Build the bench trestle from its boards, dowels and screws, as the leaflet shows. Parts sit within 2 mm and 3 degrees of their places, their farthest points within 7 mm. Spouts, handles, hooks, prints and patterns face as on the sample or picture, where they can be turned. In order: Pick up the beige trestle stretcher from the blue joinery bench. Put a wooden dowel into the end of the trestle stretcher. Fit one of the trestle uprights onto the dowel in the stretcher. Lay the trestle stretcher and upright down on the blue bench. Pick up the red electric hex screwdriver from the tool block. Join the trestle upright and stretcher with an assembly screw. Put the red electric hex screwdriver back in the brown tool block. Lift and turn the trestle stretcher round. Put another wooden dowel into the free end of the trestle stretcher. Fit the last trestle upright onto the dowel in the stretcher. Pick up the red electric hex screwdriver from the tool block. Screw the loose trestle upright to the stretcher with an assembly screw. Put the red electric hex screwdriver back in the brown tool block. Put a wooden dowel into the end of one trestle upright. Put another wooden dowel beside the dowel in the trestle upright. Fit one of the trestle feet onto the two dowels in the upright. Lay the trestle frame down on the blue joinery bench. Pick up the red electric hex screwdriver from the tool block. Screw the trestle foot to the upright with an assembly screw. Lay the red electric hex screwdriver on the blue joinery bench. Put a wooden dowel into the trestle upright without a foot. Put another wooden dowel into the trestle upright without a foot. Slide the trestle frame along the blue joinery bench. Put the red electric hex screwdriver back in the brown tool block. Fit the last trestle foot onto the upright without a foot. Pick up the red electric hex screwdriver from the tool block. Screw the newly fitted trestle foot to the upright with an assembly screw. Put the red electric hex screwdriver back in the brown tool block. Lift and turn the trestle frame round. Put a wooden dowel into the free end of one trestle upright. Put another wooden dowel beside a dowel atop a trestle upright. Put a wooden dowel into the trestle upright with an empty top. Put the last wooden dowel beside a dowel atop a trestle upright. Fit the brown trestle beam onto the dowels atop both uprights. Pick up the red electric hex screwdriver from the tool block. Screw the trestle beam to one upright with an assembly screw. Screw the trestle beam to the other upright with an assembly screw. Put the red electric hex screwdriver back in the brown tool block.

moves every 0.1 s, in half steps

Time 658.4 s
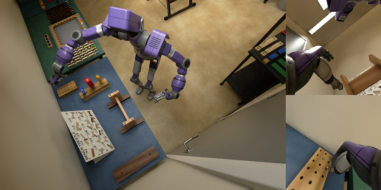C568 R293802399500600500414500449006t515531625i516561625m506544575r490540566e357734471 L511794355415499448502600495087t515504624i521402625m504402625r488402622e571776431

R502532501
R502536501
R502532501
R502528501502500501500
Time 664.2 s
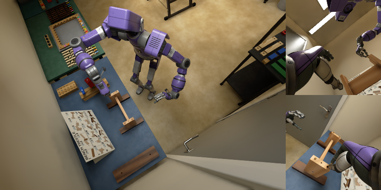C568 R419765360500600500551500414000t515537624i516556625m506545564r490542557e365722442 L511794355415499448502600495087t515504624i521402625m504402625r488402622e571776431

R501506498
R500512496
R502514496
R501512498
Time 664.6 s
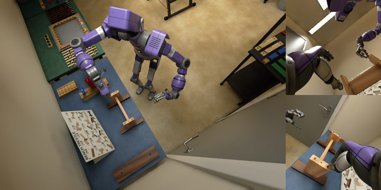C568 R419767360500600500551500414000t515537624i516556625m506545564r490542557e365723442 L511794355415499448502600495087t515504624i521402625m504402625r488402622e571776431

R500512500
R500510500
R500510500
R500510500
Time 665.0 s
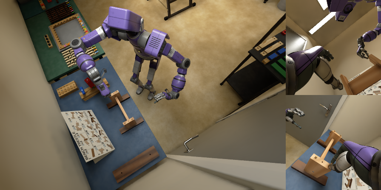C568 R419769360500600500551500414000t515537624i516555625m506545564r490542557e365725442 L511794355415499448502600495087t515504624i521402625m504402625r488402622e571776431

hold
R500504500
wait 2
Rt501503499i501497499
Rt500499500i500499500
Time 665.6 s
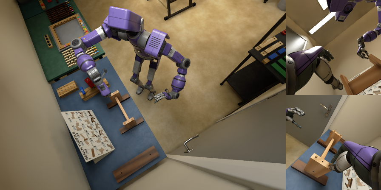C568 R419770360500600500551500414000t515537625i516555625m506545564r490542557e365725442 L511794355415499448502600495087t515504624i521402625m504402625r488402622e571776431

Ri500501500
Rt500499500i500502500
Rt500498500i500503500
Rt500497500i499503500
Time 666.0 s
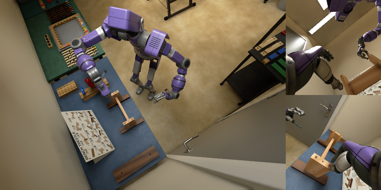C568 R419770360500600500551500414002t515535625i516557625m506545564r490542557e365725442 L511794355415499448502600495087t515504624i521402625m504402625r488402622e571776431

Rt500496500i499504500
Rm500499505r500499504
Rt500499500i499503500m500500504r500499505
Ri500502500m500499507r500499506
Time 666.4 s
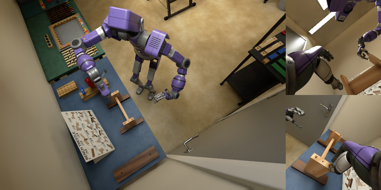C568 R419770360500600500551500414007t515531625i515562625m506544568r490541562e365725442 L511794355415499448502600495087t515504624i521402625m504402625r488402622e571776431

Ri500501500r500499505
Rm500499504
R501492498m500500502
R503476495m500500502
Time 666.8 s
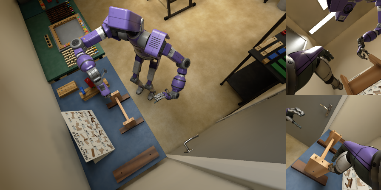C568 R420769359500600500551500414007t515531625i516562625m507543573r490540566e365725442 L511794355415499448502600495087t515504624i521402625m504402625r488402622e571776431

R506474489
R508486484
R509502487
R504510493
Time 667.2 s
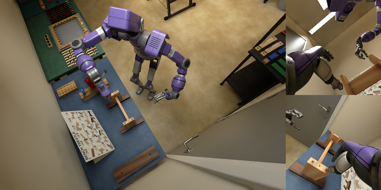C568 R421767357500600500551500414007t515531625i516562625m507543574r490540566e367723439 L511794355415499448502600495087t515504624i521402625m504402625r488402622e571776431

R501516498
R500520500
R500524500
R500526500
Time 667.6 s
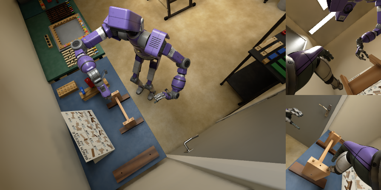C568 R421769357500600500551500414007t515531625i516562625m507543574r490540566e367725439 L511794355415499448502600495087t515504624i521402625m504402625r488402622e571776431

R500528500e500506500
R500532500
R500532500
Rt501501500
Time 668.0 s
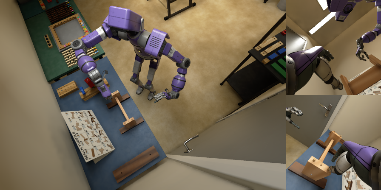C568 R421770357500600500551500414007t514531624i516562625m507543574r490540566e367725439 L511794355415499448502600495087t515504624i521402625m504402625r488402622e571776431

hold
hold
hold
R498518499t502501500 L509500514
R498502499 L519500533
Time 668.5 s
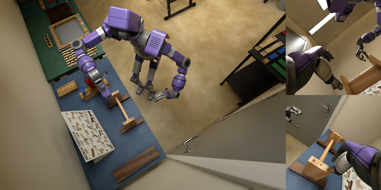C568 R421770357499600500551501414007t514531624i516562625m507543574r490540566e367725438 L511794356415499448502600495087t515504624i521402625m504402625r488402622e571776432

R498484499t503501501 L528500549
R500468500t502501501 L534498559
R499464502t500500501 L531498553
R499472502t499500500 L521500538
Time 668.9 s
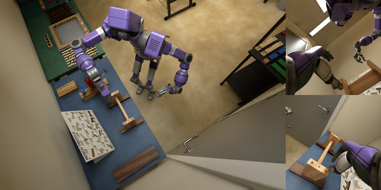C568 R421764357500600500551500414006t516532625i516562625m507543574r490540566e367722438 L519793368415500448502600495087t515504624i521402625m504402625r488402622e575771441

R500484500 L510502519
hold
hold
hold
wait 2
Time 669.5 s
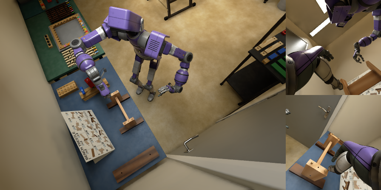C568 R421763357500600500551500414006t516532625i516562625m507543574r490540566e367722438 L519794370415499448502600495087t515504624i521402625m504402625r488402622e576770442

B505503503
B514507507
B524513512
B533518516
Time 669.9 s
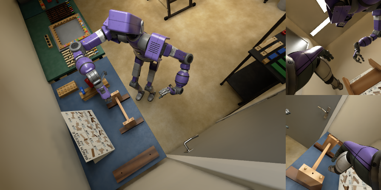C568 R424763348500600500553500415006t516532625i516562625m507543574r490540566e367722431 L522793363416499446502600495087t515504624i521402625m504402625r488402622e576770438

B542523521
R500502496 B548526524
B554530527
B557532529
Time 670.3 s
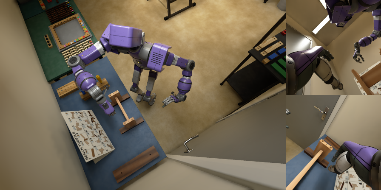C568 R433763319500600500559500419006t516532625i516562625m507543574r490540566e370722400 L529794342420499440503600495087t515504624i521402625m504402625r488402622e578770422

B559533531
B558533530
B557532529
B554530528
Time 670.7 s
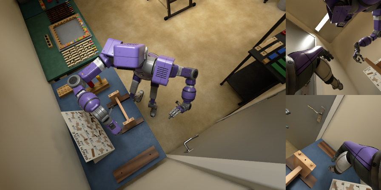C568 R447763287500600500566500425006t516532625i516562625m507543574r490540566e377722361 L541794318426499433503600496087t515504624i521402625m504402625r488402622e582770402

B550527526
B543524522
B535520518
B526514513
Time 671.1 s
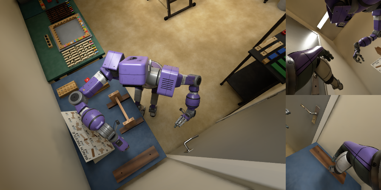C568 R458763264500600500571500429006t516532625i516562625m507543574r490540566e385722333 L550794302430500428503600496087t515504624i521402625m504402625r488402622e586770387

L499498506 B517509509
B508504504
hold
hold
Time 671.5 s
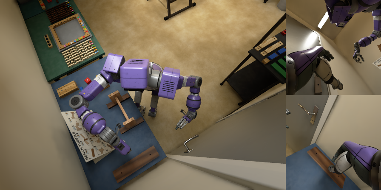C568 R460763261500600500571500430006t516532625i516562625m507543574r490540566e387722326 L551794299431499428503600496087t515504624i521402625m504402625r488402622e587770384

hold
hold
hold
hold
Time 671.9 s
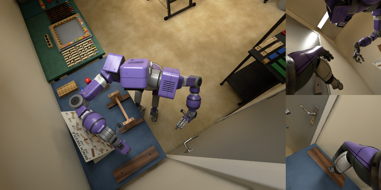C568 R460763261500600500571500430006t516532625i516562625m507543574r490540566e386722326 L551794299431499428503600496087t515504624i521402625m504402625r488402622e587770384

hold
Rt499499500i500502501
Rt499491502i500511503m499501507r500499504
Rt499476502i501526502m498511531r500499522
Rt500464500i504533500m497540548r498523548
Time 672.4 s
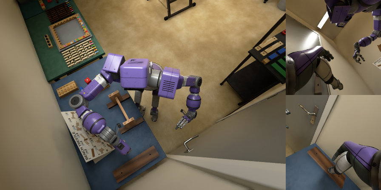C568 R460763261500600500571500430022t515523626i516574628m506544585r490538572e386722326 L551794299431499428503600496087t515504624i521402625m504402625r488402622e587770384

Rt500465497i504531496m498553541r496558551
Ri504519496m499549520r497560532
Rm501529503r500544507
Rm501513499r501519498
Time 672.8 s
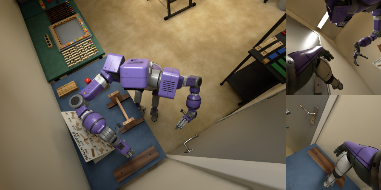C568 R460763261500600500571500430096t515489623i520605624m504601626r487598623e386722326 L551794299431499428503600496087t515504624i521402625m504402625r488402622e587770384

Ri501501500r501509499
hold
Rr500501500
hold
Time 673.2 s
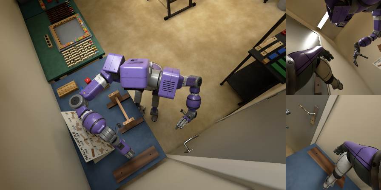C568 R460763261500600500571500430096t515488623i521606624m504606625r488607622e386722326 L551794299431499428503600496087t515504624i521402625m504402625r488402622e587770384

R502506496
R505522487500504500500
R509542475500508500500
R513558464500510500500
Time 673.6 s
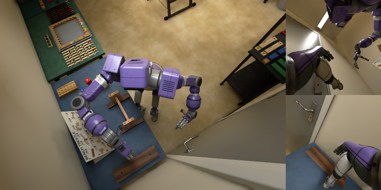C568 R461768258500600500569500428096t515488623i521606624m504606625r488607622e388724324 L551794299431499428503600496087t515504624i521402625m504402625r488402622e587770384

R516570457500510500500
R516578452500512500500
R518580449498514499500
R518580449497514501500e547534475
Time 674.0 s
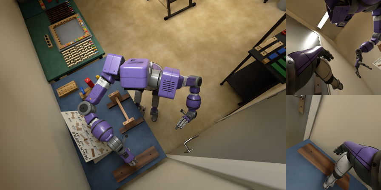C568 R465783248500600501563500422096t515488623i521606624m504606625r488607622e396732319 L551794299431499428503600496087t515504624i521402625m504402625r488402622e587770384

R518584449497514501500e552534475
R518582449498514499500
R516580452498512499500
R515572456497510501500
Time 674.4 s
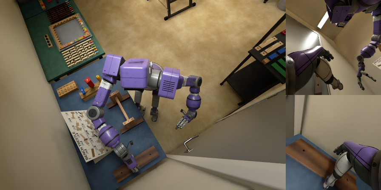C568 R469803236500600500554500416096t515488623i521606624m504606625r488607622e408740314 L551794299431499428503600496087t515504624i521402625m504402625r488402622e587770384

R512562465499508502500
R506548480500506500500
R502532492
hold
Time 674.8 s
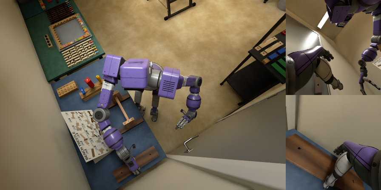C568 R470812233500600501551501414096t515488623i521606624m504606625r488607622e417746313 L551794299431499428503600496087t515504624i521402625m504402625r488402622e587770384

R500502500497500501500
hold
hold
R501516498
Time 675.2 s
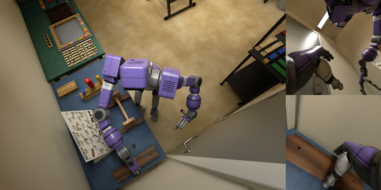C568 R470812233500600500551500414096t515488623i521606624m504606625r488607622e417746313 L551794299431499428503600496087t515504624i521402625m504402625r488402622e587770384

R501530498500498500500
R501536498
R498532499
R500530500
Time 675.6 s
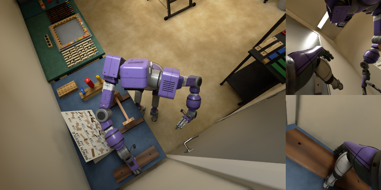C568 R470820233500600500552500415096t515488623i521606624m504606625r488607622e420750314 L551794299431499428503600496087t515504624i521402625m504402625r488402622e587770384

R500526500
R500514500
hold
hold
Rt500508502i500497501m500497500r500497500
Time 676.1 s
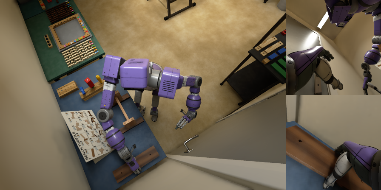C568 R470822233500600500552500415096t515488623i521606624m504606625r488607622e421752314 L551794299431499428503600496087t515504624i521402625m504402625r488402622e587770384

Rt500510501i500495501m500495500r500495500
Rt500509501m500495500
Rt500505500i500494500m500495500r500496500
Rt500499500i500494500m500495500r500496500
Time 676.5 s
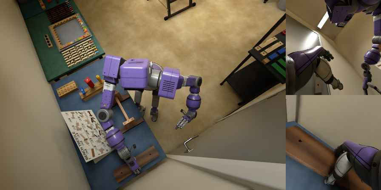C568 R470822233500600500552500415089t515496624i521600625m504600625r488601622e421752314 L551794299431499428503600496087t515504624i521402625m504402625r488402622e587770384

Ri500499500m500495500r500496500
Rt500509501i500496501m500498500r500494500
Rt501525501i500490502m500496500r500495500
R500500500t502538499i499481502m500493501
Rt502540497i499478501m500490500r500495501
Rm500489500r500494501
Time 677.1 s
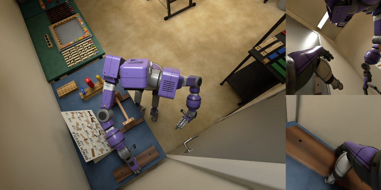C568 R470822233500600500552500415084t515499624i521598625m504598625r488598622e421752314 L551794299431499428503600496087t515504624i521402625m504402625r488402622e587770384

hold
Rt501538497i500478501
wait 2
R500480500e491484495
R500458500e480472494
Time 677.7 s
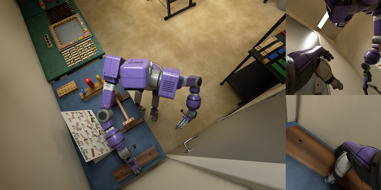C568 R470822233500600500552500415084t516499624i521597625m504598625r488598622e421751314 L552794299431499428503600496087t515504624i521402625m504402625r488402622e587770384

R499434497e472464492
R500420500
R500402500
R500394500
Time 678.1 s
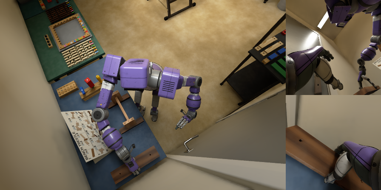C568 R470805232500600500552500415084t516499624i521598625m504598625r488598622e415743313 L551794299431499428503600496087t515504624i521402625m504402625r488402622e587770384

R500390500t499538497
R500388500e483442493
R500388500e488438493
R500392500e494442494
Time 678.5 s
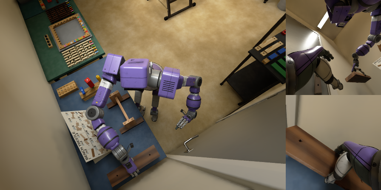C568 R470785232500600499552500415084t515499624i521597625m504598625r488598622e410731311 L551794299431499428503600496087t515504624i521402625m504402625r488402622e587770384

R500392500e496446495
R500388500e500444496
R499400502e505448496
R500402500e505450498
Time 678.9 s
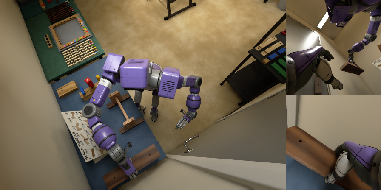C568 R470759232500600500552500415084t515499624i521597625m504598625r488598622e410719311 L551794299431499428503600496087t515504624i521402625m504402625r488402622e587770384

R500430500e508464498
R501446498e507472499
R500472500
hold
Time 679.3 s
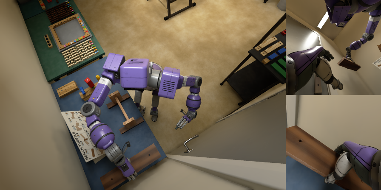C568 R470749232500600500552500415084t515499624i521597625m504598625r488598622e411713310 L551794299431499428503600496087t515504624i521402625m504402625r488402622e587770384

R500496500
R500496500
hold
hold
R499498502
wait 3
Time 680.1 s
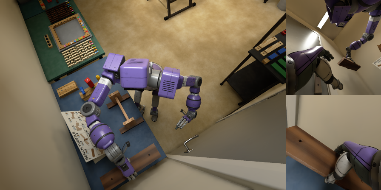C568 R470749232500600500552500415084t515499624i521597625m504598625r488598622e411713311 L551794299431499428503600496087t515504624i521402625m504402625r488402622e587770384

B498498498
B493494494
B485487487
B477481480
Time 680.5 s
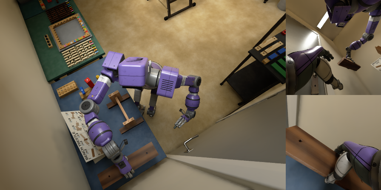C568 R464749237500600500550500413084t515499624i521597625m504598625r488598622e408713315 L547794302429499429503600496087t515504624i521402625m504402625r488402622e586770385

B471475474
B466471469
R501496503 B462468466
B460467465
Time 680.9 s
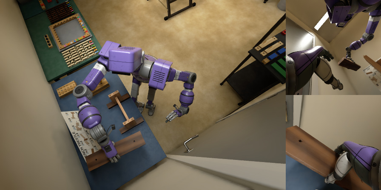C568 R442749259500600500541500409084t515499624i521597625m504598625r488598622e395713340 L531794315423499436503600496087t515504624i521402625m504402625r488402622e578770394

B460467465
B462468466
B465470468
B470475473
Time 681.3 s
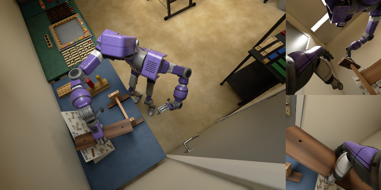C568 R423748281500600500533500406084t515499624i521597625m504598625r488598622e382713369 L517793330418499443502600495087t515504624i521402625m504402625r488402622e569770404

B475479478
B483486485
B491492491
hold
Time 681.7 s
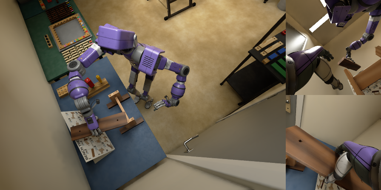C568 R413748295500600500528500404084t515499624i521597625m504598625r488598622e377713384 L509794338415499448502600495087t515504624i521402625m504402625r488402622e566770410

hold
hold
hold
hold
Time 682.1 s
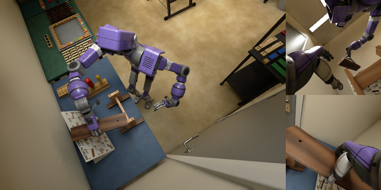C568 R414749294500600500529500404084t515499624i521597625m504598625r488598622e377713384 L510794337415499448502600495087t515504624i521402625m504402625r488402622e566770410

hold
hold
R524502501490494506500
R547508505481488510500
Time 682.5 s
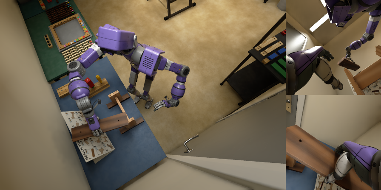C568 R417749294497600495531496405084t515499624i521597625m504598625r487598622e376714384 L509794337415499448502600495087t515504624i521402625m504402625r488402622e566770410

R565514514477482513500
R571516520475478514500
R577520530474474511500
R574524539477472506500
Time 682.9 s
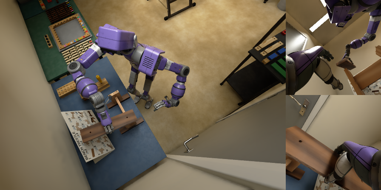C568 R432754298491597476548483414084t515499624i521597625m504598625r488598622e375717385 L510794337415499448502600495087t515504624i521402625m504402625r488402622e566770410

R569526548480468503500e484524514
R565528557481466501500e480526517
R555526563485464499500e478526520
R545522565490464497500e476524524
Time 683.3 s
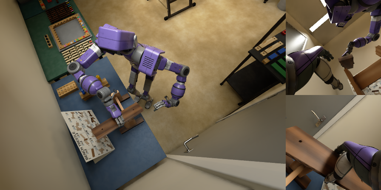C568 R445760309498592462568473431084t515499624i521597625m504598625r488598622e370723389 L510794337415499448502600495087t515504624i521402625m504402625r488402622e566770410

R533512558495462497500e476510524
R522508552499462497500e477498522
R515500544501462498500e483484516
R512492538502462501500e490476510
